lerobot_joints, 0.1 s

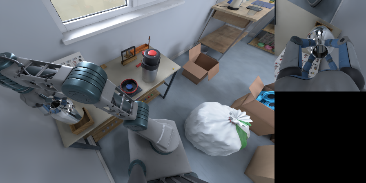R joints -54 -20 25 69 5 86 -31, 285 546 317, 0 -1 -100, -18 98 -1, 50, tips 0 -35 156, 35 0 157, 0 34 157, -35 0 157. Torso joints 590. Base. Camera 9 154 788, 53 -8 -84, -14 -99 0
{"j1.pos": -54.0, "j2.pos": -19.7, "j3.pos": 25.2, "j4.pos": 68.9, "j5.pos": 4.5, "j6.pos": 86.3, "j7.pos": -31.3, "grip.pos": 31, "thumb_x.pos": 0.0, "thumb_y.pos": -34.7, "thumb_z.pos": 156.1, "index_x.pos": 35.1, "index_y.pos": 0.0, "index_z.pos": 156.7, "middle_x.pos": 0.0, "middle_y.pos": 34.1, "middle_z.pos": 156.6, "ring_x.pos": -35.0, "ring_y.pos": 0.0, "ring_z.pos": 157.0, "t1.pos": 589.8, "forward.pos": 0.0, "left.pos": 0.0, "turn_left.pos": 0.0}

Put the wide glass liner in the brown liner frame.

{"j1.pos": -54.1, "j2.pos": -20.0, "j3.pos": 25.9, "j4.pos": 70.3, "j5.pos": 2.3, "j6.pos": 83.9, "j7.pos": -28.7, "grip.pos": 22, "thumb_x.pos": 0.0, "thumb_y.pos": -19.6, "thumb_z.pos": 150.9, "index_x.pos": 9.1, "index_y.pos": -1.0, "index_z.pos": 145.7, "middle_x.pos": 0.0, "middle_y.pos": 9.6, "middle_z.pos": 146.3, "ring_x.pos": -8.0, "ring_y.pos": -1.0, "ring_z.pos": 145.0, "t1.pos": 589.9, "forward.pos": -0.1, "left.pos": 0.0, "turn_left.pos": 0.0}
